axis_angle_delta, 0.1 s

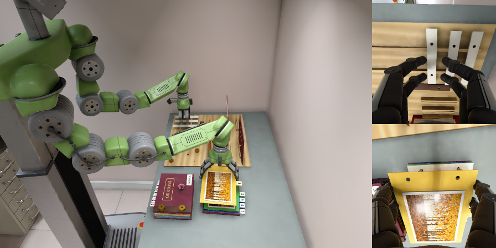R 591 -54 64, -3 2 -100, 98 -20 -3, 126, tips 18 -77 144, 18 75 145, -18 76 145, -18 -77 144. L 464 395 63, 0 0 -100, 14 99 0, 27, tips 18 21 147, 18 -21 147, -18 -21 147, -18 21 147. Base. Camera 465 -847 904, 0 82 -57, 100 -5 -7

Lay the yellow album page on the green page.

right position: 1.2 0.3 -0.4; rotation: 0.41 0.14 -0.90 0.3; gripper: 12.1; thumb: 0.0 1.1 0.4; index: 0.0 -1.9 0.6; middle: 0.0 -1.9 0.6; ring: 0.0 2.2 0.7
left position: 0.0 0.0 -0.2; rotation: -0.15 0.21 0.97 0.3; gripper: 2.7; thumb: 0.0 0.0 0.0; index: 0.0 0.0 0.0; middle: 0.0 0.0 0.0; ring: 0.0 0.0 0.1
base: 0.0 0.0 0.0
